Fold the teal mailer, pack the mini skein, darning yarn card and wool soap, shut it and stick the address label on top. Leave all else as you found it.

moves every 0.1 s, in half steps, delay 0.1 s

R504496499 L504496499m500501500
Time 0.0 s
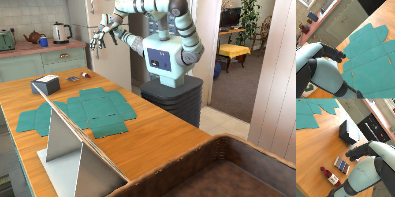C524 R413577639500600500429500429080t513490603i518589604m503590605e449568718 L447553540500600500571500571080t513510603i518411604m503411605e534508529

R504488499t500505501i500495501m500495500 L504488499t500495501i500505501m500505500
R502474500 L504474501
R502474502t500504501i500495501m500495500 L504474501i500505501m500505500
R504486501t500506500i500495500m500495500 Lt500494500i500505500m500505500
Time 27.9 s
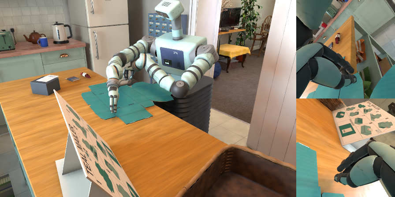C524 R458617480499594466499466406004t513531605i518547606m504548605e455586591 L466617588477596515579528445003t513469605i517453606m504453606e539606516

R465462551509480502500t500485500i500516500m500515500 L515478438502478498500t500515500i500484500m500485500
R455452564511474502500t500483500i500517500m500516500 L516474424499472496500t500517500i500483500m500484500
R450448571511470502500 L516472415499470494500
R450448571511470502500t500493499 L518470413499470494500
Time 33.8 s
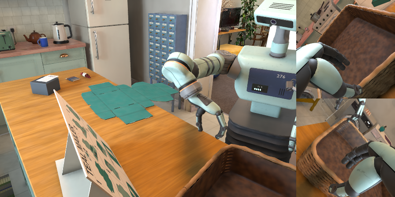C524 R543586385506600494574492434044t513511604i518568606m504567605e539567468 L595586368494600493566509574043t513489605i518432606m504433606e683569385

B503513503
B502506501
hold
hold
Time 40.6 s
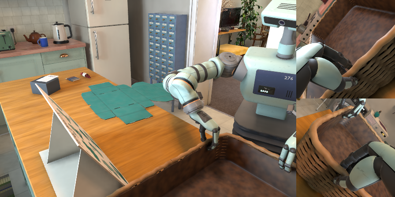C524 R545605395505600493561492421009t512525605i518547606m502548605e528583485 L592605370493600495579509561010t513474605i520452605m503451605e686582380

Rt500496499m501508500 Lt500504500m500493500
Rt500500499 Lt500501500i498495500
Rt500502500i500502500 Li498498500
hold
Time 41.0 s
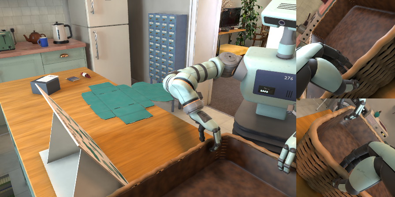C524 R545605395505600493561492421023t512521604i517557605m503556605e528583485 L592605370493600495579509561022t513479605i519444605m503444605e686582380

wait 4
R502496500
hold
hold
hold
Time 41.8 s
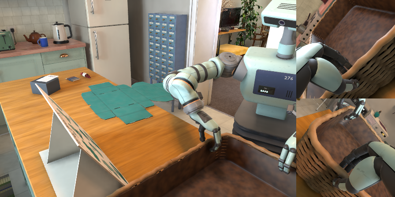C524 R545605395505600493561492421022t512522604i518557605m503556605e528583485 L592605370493600495579509561022t513478605i518443605m503443605e686582380

R502476502t500494500i500506500m500506500 L502476502t500505500i500495500m500495500
R502452502t500489500i500511500m500512500 L502454502t500511500i500489500m500489500
R502436502t501487500i500513500m500513500 L502436502t500513500i500487500m500487500
R502430502 L502430502m500490500
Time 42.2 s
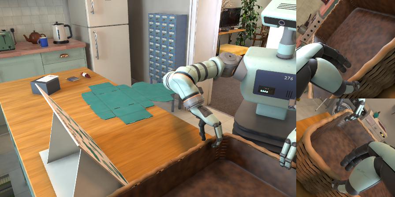C524 R545598395505600493561492421035t512516604i518564605m503564605e528580484 L592599370493600495579509561034t513484605i518437605m503437605e686579380

R500438502 L502438502
R500454502 L502452502
R502474502t500499500 L502474502
L500490502
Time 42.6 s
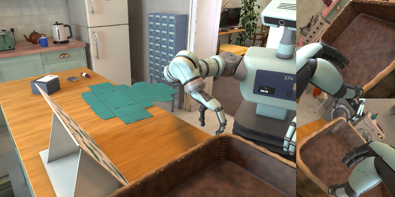C524 R545587395505600493561491421049t513509604i518570605m503570605e529573482 L592587370493600495579509560049t513491605i518430605m503430605e684571380

R502496502
hold
hold
B500496498
B499489495
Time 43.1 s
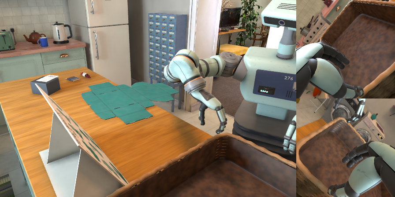C524 R545587395505600493561492421049t513508604i518570605m503570605e529573482 L592587370493600495579509561049t513491605i518430605m503430605e684571380

B498481491
B498473487
B497465484
B496459481
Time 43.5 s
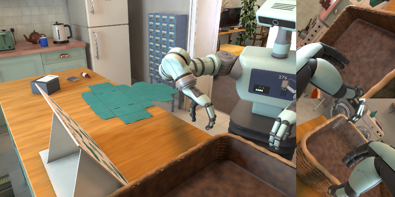C524 R536586402505600493558492419049t513508604i518570605m503570605e522573490 L583587376492600495581509558049t513491605i518430605m503430605e674571385

B496453478
B495447475
B494442473
B494439471
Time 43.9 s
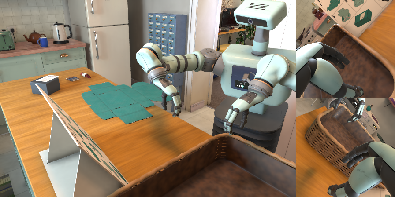C524 R513587423504600493553492416049t513508604i518570605m503570605e505573512 L558587394492600496584509553049t513491605i518430605m503430605e650571397

B494436469
B493433467
B493431467
L503496504 B493430467
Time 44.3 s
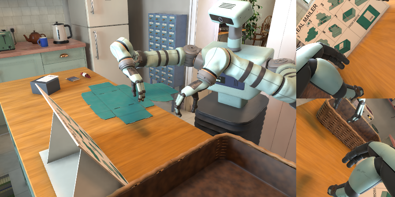C524 R484587455504600493545492411049t513508604i518570605m503570605e484573544 L525587422492600497589509545049t513491605i518430605m503430605e617571416

B493431467
B493432468
B493434469
B493438470
